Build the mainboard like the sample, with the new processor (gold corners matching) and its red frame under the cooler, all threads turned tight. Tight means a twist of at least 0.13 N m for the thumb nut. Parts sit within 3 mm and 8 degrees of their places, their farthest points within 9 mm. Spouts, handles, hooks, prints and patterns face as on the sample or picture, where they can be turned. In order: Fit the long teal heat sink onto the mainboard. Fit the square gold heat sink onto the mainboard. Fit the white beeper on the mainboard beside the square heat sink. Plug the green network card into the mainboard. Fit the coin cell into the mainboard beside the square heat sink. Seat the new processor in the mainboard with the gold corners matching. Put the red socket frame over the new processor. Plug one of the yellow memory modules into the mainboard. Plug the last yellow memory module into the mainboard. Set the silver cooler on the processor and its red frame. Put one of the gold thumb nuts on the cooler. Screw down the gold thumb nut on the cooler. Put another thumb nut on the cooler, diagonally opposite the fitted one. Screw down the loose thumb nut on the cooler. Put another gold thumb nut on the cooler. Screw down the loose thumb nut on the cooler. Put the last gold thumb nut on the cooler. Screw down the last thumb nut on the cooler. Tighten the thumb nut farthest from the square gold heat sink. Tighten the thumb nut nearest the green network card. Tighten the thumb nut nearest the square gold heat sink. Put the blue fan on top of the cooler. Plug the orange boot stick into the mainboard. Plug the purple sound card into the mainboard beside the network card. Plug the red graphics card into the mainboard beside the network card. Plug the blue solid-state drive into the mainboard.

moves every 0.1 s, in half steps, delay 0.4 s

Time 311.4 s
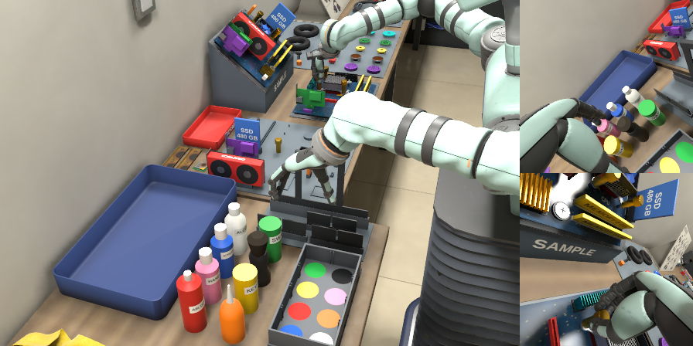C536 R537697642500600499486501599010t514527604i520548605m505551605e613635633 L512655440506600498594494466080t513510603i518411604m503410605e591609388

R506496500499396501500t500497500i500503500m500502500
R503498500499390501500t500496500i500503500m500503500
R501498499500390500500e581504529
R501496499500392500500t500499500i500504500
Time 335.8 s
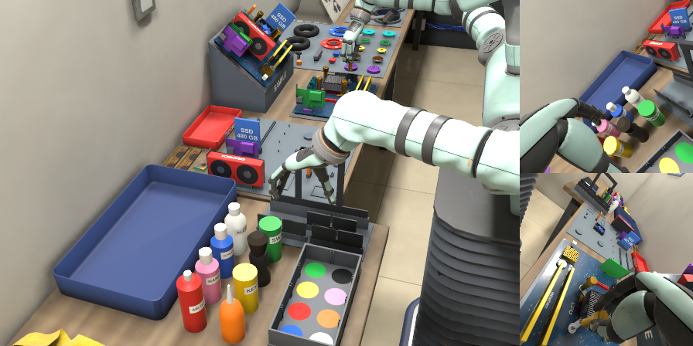C536 R563689653500600500431500428010t513526605i520546605m506550606e642643640 L512654441506600498594494466080t513510603i518411604m503410605e591609388

hold
hold
hold
R501494496
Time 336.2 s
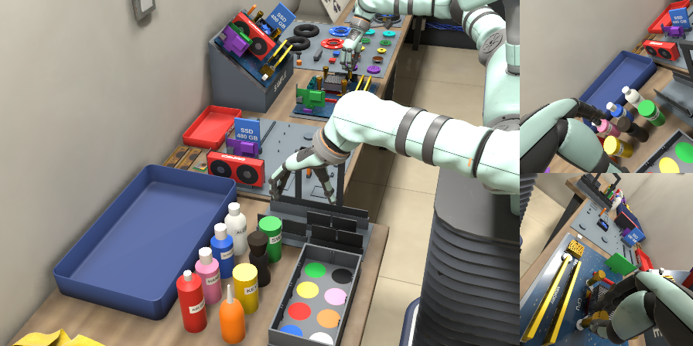C536 R563694653500600500431500428010t513526604i520547605m505550606e642645640 L512654441506600498594494466080t513510603i518411604m503410605e591609388

hold
hold
hold
R500500500
R499502501500500503500
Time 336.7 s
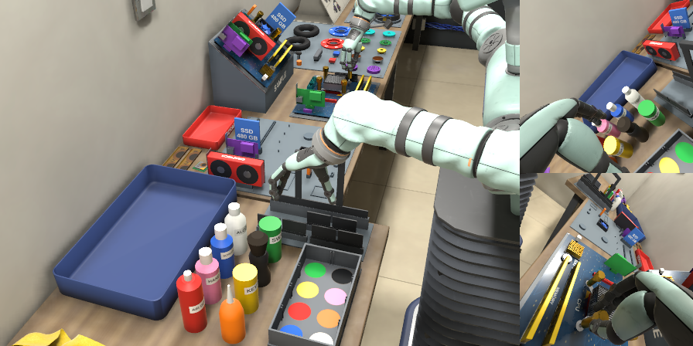C536 R563693653500600500431500428010t513526604i520547605m505550606e642644640 L512654441506600498594494466080t513510603i518411604m503410605e591609388

R500504500
R501504499
R501504499
R501504499
R503506497
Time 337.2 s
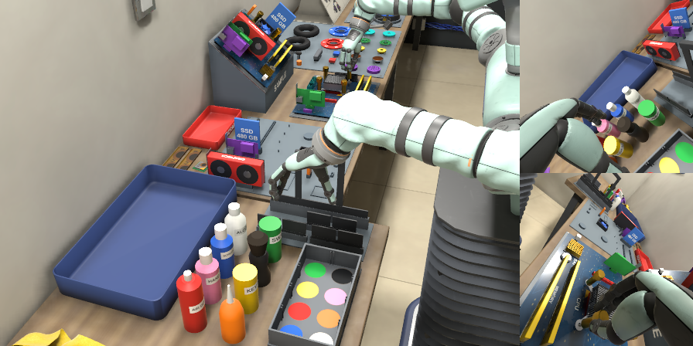C536 R563694653499600500431500428010t513526604i520547605m505550606e642645640 L512654440506600498594494466080t513510603i518411604m503410605e591609388

R503506497
hold
Rt500513496m499490495
Rt500514496i499496499m499489495
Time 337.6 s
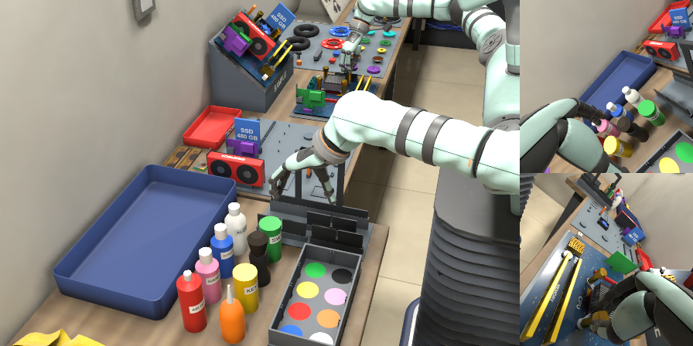C536 R563696653499600500431500428010t513526604i520547605m505550606e642646640 L512654440506600498594494466080t513510603i518411604m503410605e591609388

Rt500516495m499489494
R500498500500506500500
R500500500500544500500
R500500500500586500500t499516495
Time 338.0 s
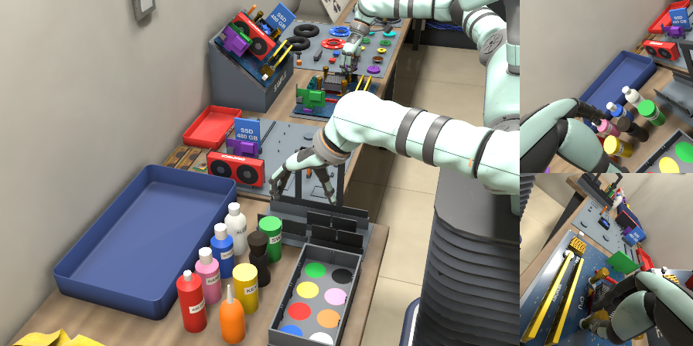C536 R563696653499600500431500428010t514526604i520547605m505550605e642646640 L513654440506600498594494466080t513510603i518411604m503410605e591609388

R501500501500606500500
R501500501500608500500
R501500501500600500500
R501500499499592501500
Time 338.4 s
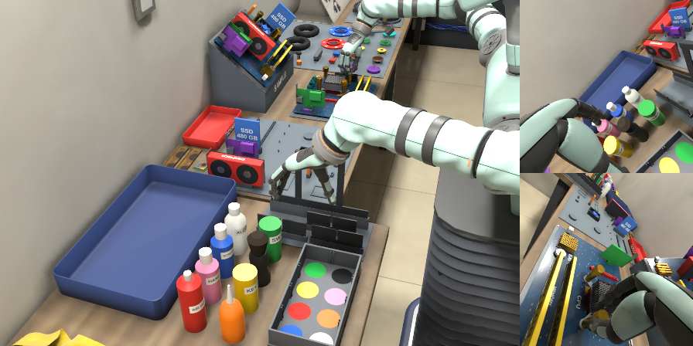C536 R563697653500600501416500446009t514526604i520547605m504549605e645644640 L512654440506600498594494466080t513510603i518411604m503410605e591609388

R501500499500594503500
R501500501501600501500
R501500501501604501500
R501498501501608501500t499514495i499495498
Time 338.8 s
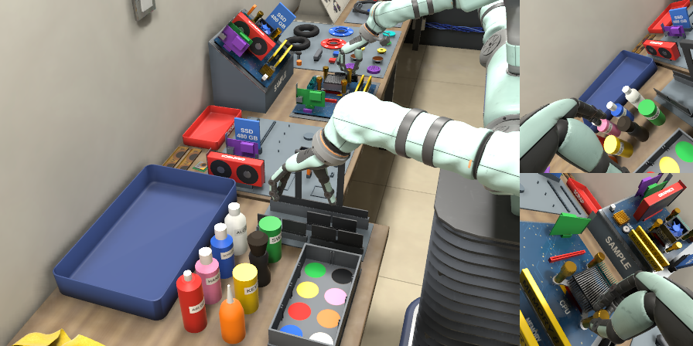C536 R563697653502600500402501520009t513527604i520547605m504550605e654632637 L512655440506600498594494466080t513510603i518411604m503410605e591609388

R503498503501610501500e424542508
R503500503503608500500
R503498500501588499500t499507498i499498499m500494498
R503498500501556499500t500501500i500501500m500501500
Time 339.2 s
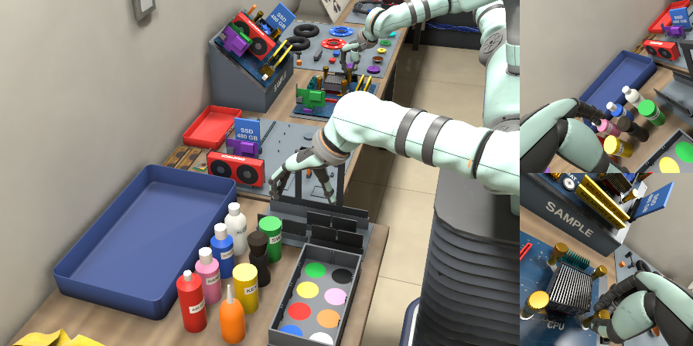C536 R562697653501600500442501582009t513528604i520547605m504551605e651635638 L512654440506600498594494466080t513510603i518411604m503410605e591609388

R506498500501536499500t500499500i500501500m500501500
R506498500501528499500t500499500i500502500m500501500
R503498500500526500500t500498500i500502500m500502500
R503498500500528500500t500498500i500503500m500503500
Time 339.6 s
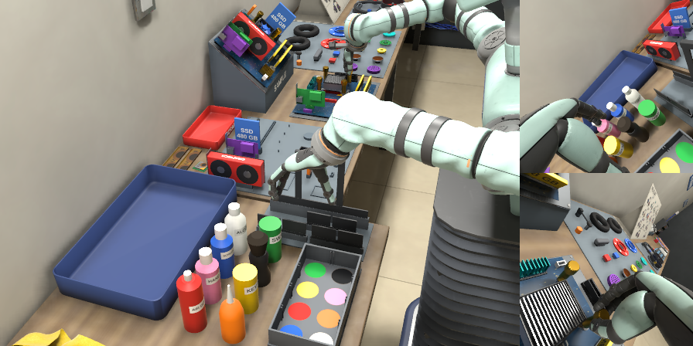C536 R562697653500600500509500600010t512527604i520547605m504551605e636642639 L512655440506600498594494466080t513510603i518411604m503410605e591609388

R501498499500528500500t500495500i500509500m500505500
R498498496500526500500i499509500m501503500e464460489
R503496500500496500500t500498500i499505500e488438492
R504492501501442501500e537462503
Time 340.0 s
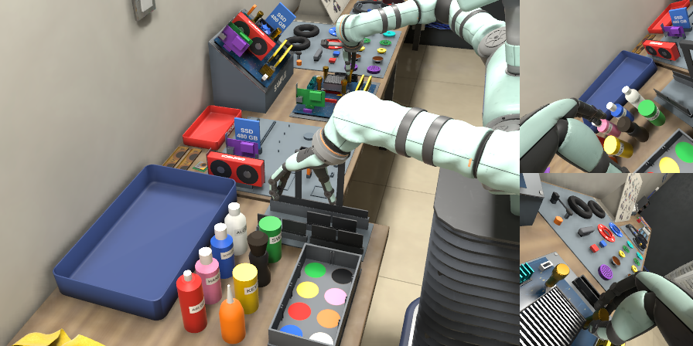C536 R562697654500600500531500595015t513525604i521550605m504553605e630643638 L512654440506600498594494466080t513510603i518411604m503410605e591609388

R504494498500404500500
R504494498500394500500
R503496500499392501500
R501498499499390501500
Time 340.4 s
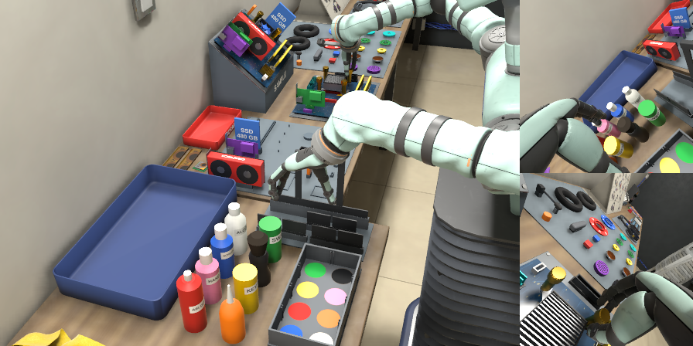C536 R562697653501600500533500594024t513521604i520558605m505557605e626635637 L512655440506600498594494466080t513510603i518411604m503410605e591609388

R503496497500392500500
R503494497500396500500
R501496499499402501500
R503496500497410503500
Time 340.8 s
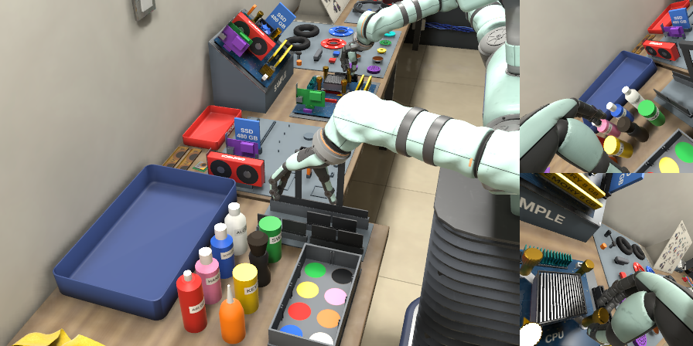C536 R563697653501600500456501590024t513521604i520557605m505557605e643632638 L513654440506600498594494466080t513510603i518411604m503410605e591609388

R503496503500416503500t500501500i500499500m500499500
R503494503500412503500t500505500i500495500m500495500
R501494501499406501500
R500496497499400501500t500505500i500495500m500495500
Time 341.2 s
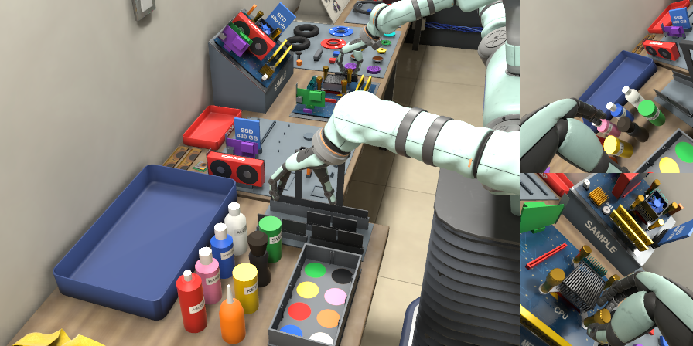C536 R563697652502600500406502535024t513521604i520557605m505557605e653628637 L512654440506600498594494466080t513510603i518411604m503410605e591609388

R501496496499394501500t500504500i500495500m500494500e434542511
R503496497499442501500t500499500i500495500m500500499
R500496497500528500500i500494500m500500499
R503498497501584499500t499504499i500498499m500497499
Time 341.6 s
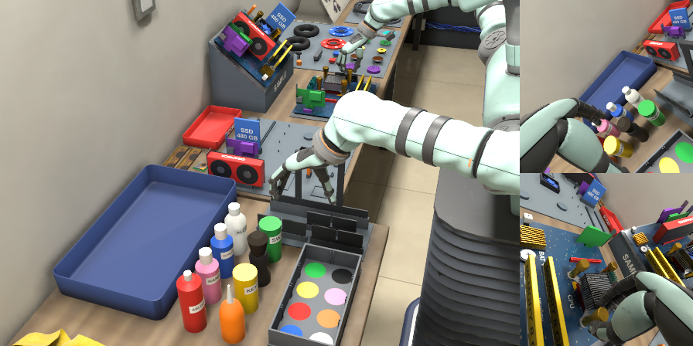C536 R563696653501600501405501468016t513525604i520553605m505553606e651631638 L512654440506600498594494466080t513510603i518411604m503410605e591609388

R504496498503600500500t500511497i499497498m500493498
R501496499501598501500t501516495i498494497m499490497
R499498499500590503500t502516495i498492497m499488495
R499496499500584503500
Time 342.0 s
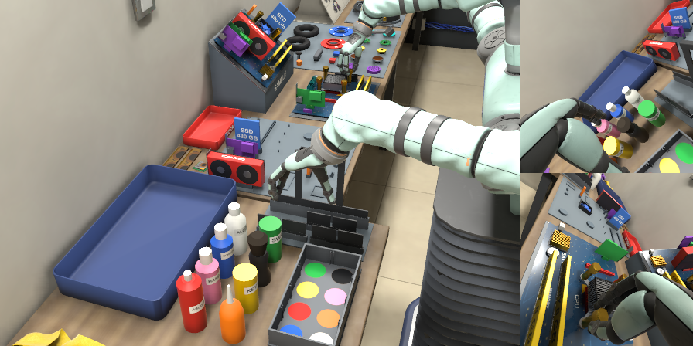C536 R563697653501600500411501454014t513524605i520549606m505552605e646635639 L512654441506600498594494466080t513510603i518411604m503410605e591609388

R501496499499588501500
R500496500499594501500
R500496500501600501500
R501496501501606501500
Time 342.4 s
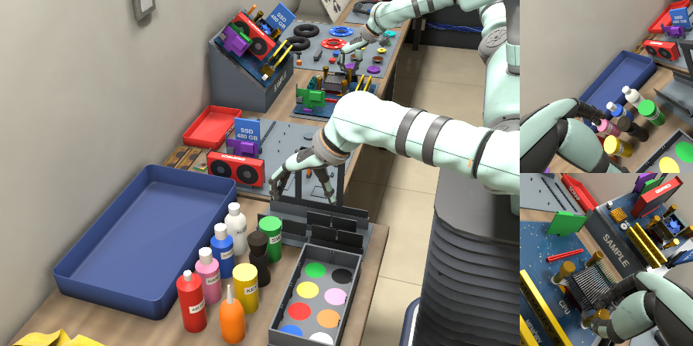C536 R563697653501600500403501523010t513527604i520548605m505551606e653628637 L512654440506600498594494466080t513510603i518411604m503410605e591609388

R501496501501608501500e424524505
R501496501501608499500
R501496501501608499500t500508498i499497499m500495498
R503496500501608499500t500501500i500501500m500501500
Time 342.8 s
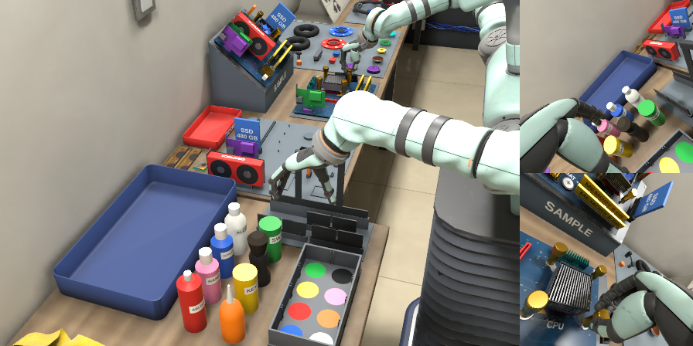C536 R562697653500600500443501582010t513527604i520548605m505551606e649630638 L512654440506600498594494466080t513510603i518411604m503410605e591609388

R503496500501558499500t500499500
R503496497500472500500i500502500m500502500
R503498497500414500500t500498500i500502500m500502500e564490509
R504496498500396500500t500498500i500503500m500503500
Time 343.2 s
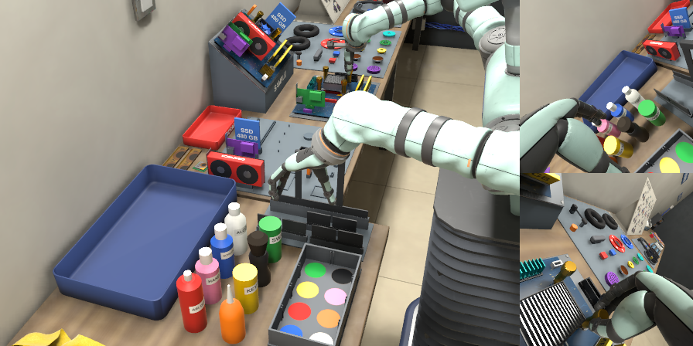C536 R562697654500600500521500598011t514526605i520548605m505551606e633634638 L512654440506600498594494466080t513510603i518411604m503410605e591609388

R503496497499392499500t499495500i500506500m500505500
R501498496497390500500
R500498497499392501500t499499499m500502499
R503496497499396501500
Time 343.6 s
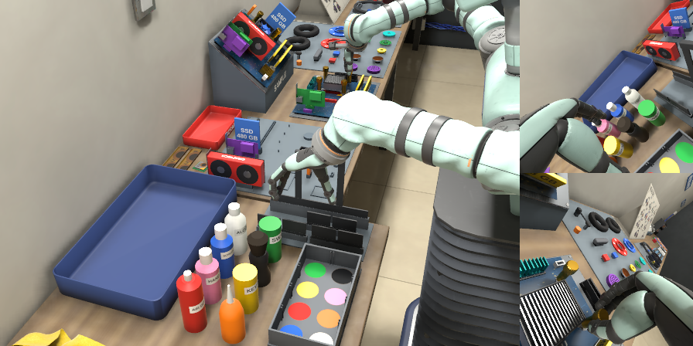C536 R562697653501600501495499600015t514524605i520551605m505553606e634634638 L513654440506600498594494466080t513510603i518411604m503410605e591609388

R504496498499402501500t500501500i500501500
R503496500497410503500
R501496501497416503500i500499500m500499500
R501496501499414501500t500505500i500496500m500496500
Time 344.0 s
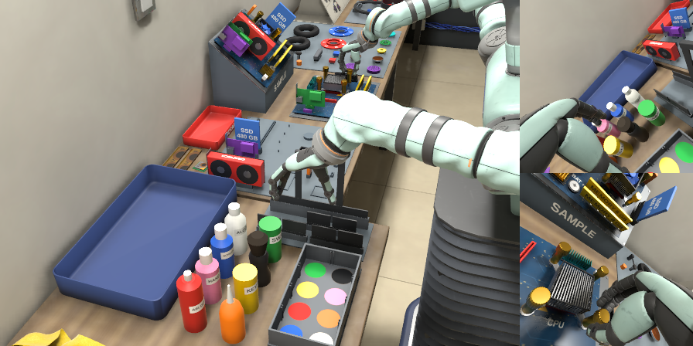C536 R562697653502600501424501565023t513521604i520556605m505557605e650630638 L512654440506600498594494466080t513510603i518411604m503410605e591609388

R501496501499406501500
R501494499500400503500t500505500i500495500m500496500
R500494497500396503500t500504500i500495500m500495500e437540511
R501496499499442501500t500499500i500495500
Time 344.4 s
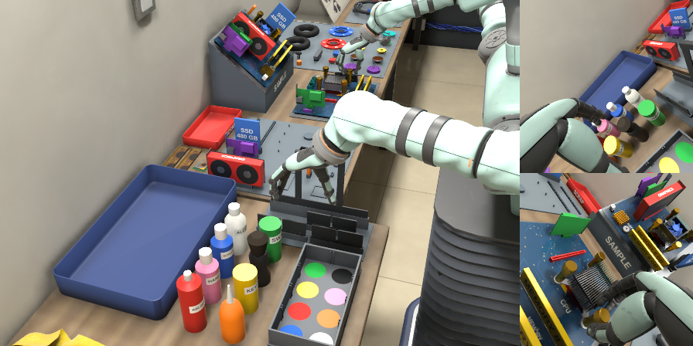C536 R563697653501600500400501504023t513522605i520556605m505557605e653629637 L512654440506600498594494466080t513510603i518411604m503410605e591609388

R500496497499528501500i500495500m500501500
R503498497501584499500t499504499i500499500m500499500
R504498498501600499500t500512497i499497499m500496499
R501498499500598500500t501517495i498494497m500492497
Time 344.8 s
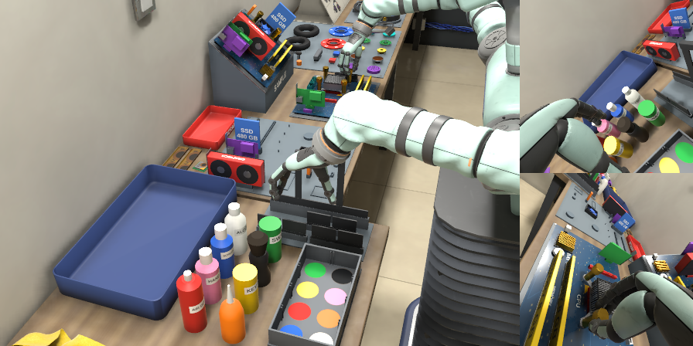C536 R563696653499600500422500437013t514525605i520551605m505552605e645635639 L512654441506600498594494466080t513510603i518411604m503410605e591609388

R499496499500590503500t502516495i498492497m500490496
R499496499500584503500m499489495
R499496499501588501500
R500496500500594500500
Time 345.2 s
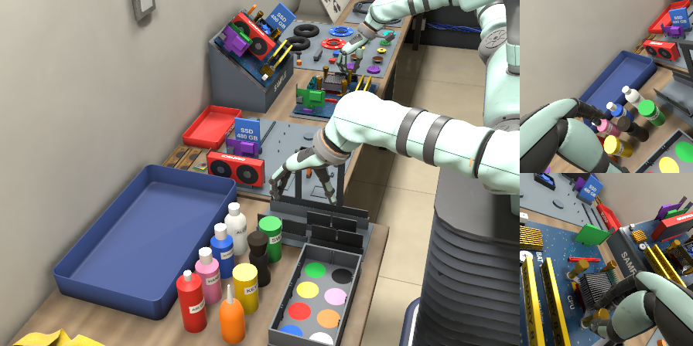C536 R563697653501600501400502491011t513528604i520550606m505553606e651630638 L513654440506600498594494466080t513510603i518411604m503410605e591609388

R499496501500600503500
R500496503501606501500
R501496501501608501500e424522505
R501496501501608501500
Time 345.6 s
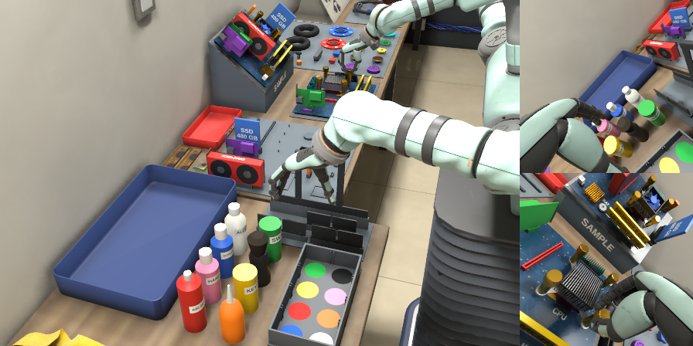C536 R563697653501600500416501554010t513528604i520549605m505552605e653628637 L512654440506600498594494466080t513510603i518411604m503410605e591609388

R501496501500608500500t500508498i499496499m500496499
R504496501501608499500t500501500i500501500m500501500
R503496500501584499500t500499500
R503496500501540499500t500499500i500502500m500502500
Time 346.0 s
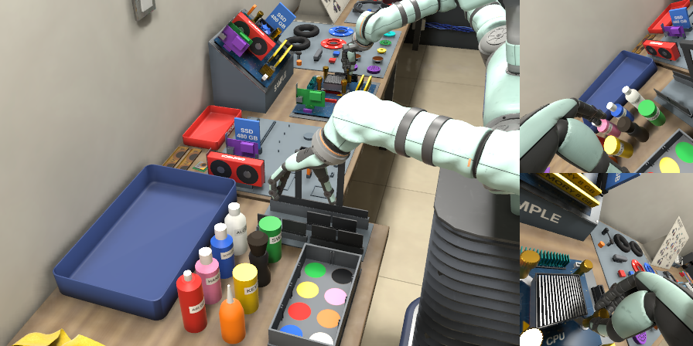C536 R562697653500600500480500598010t514528605i520549605m504551605e642632638 L512654440506600498594494466080t513510603i518411604m503410605e591609388

Rt500498500i500502500m500502500
Rt500498500i500503500m500503500
Rt500495500i500506500m500504500
Rt500496499
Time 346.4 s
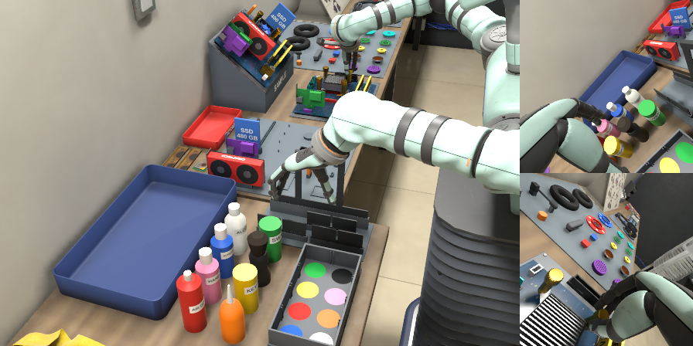C536 R562697654500600500545500589013t513526605i520550605m504553606e625635637 L512655440506600498594494466080t513510603i518411604m503410605e591609388

Rt499498500m501502500
R501500499t499500500
hold
R503498500
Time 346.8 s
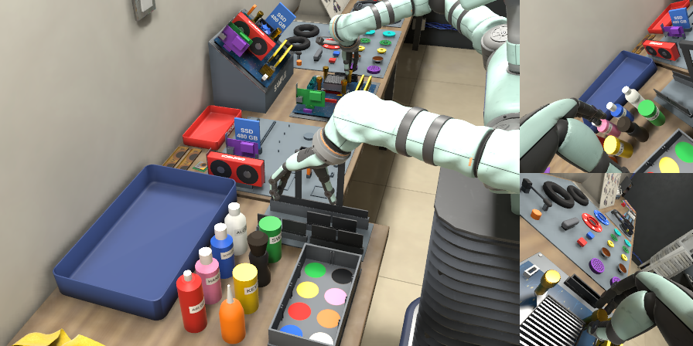C536 R563696654501600501546499589021t513522605i520554605m504556606e624635636 L513654440506600498594494466080t513510603i518411604m503410605e591609388

hold
hold
R501498499499456501500
R501498499499410501500e569494513
R504496498500394500500
